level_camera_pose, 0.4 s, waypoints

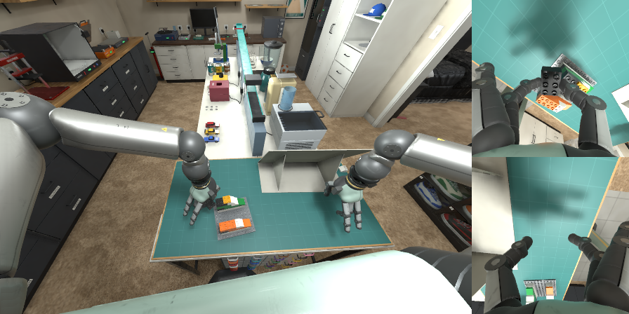R 382 586 267, 0 100 0, 23 0 -97, 59, tips 0 -39 145, 23 102 129, 0 38 146, -23 102 129. L -111 586 272, 0 100 1, 69 -1 72, 24, tips 0 22 144, 23 -91 139, 0 -20 146, -23 -93 137. Base. Camera 719, 0 76 65, 100 0 0
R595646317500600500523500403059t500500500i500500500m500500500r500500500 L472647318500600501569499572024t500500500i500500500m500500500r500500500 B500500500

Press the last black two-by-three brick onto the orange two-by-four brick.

R596647317501600500523500403060t500499500i500499501 L485649306500600501511499599010t500471486i500506503m500544474r500512507
